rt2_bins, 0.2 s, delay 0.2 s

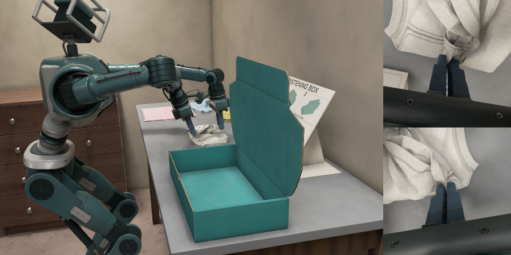R 459 -94 48, 34 0 -94, 1 -100 0, 3. L 587 -51 45, 10 1 -99, -2 100 1, 5. Base. Camera 187 -1486 497, 18 94 -29, 98 -20 -4

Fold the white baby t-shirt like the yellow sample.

0 120 134 134 128 118 128 159 128 136 135 128 128 128 255 128 128 128
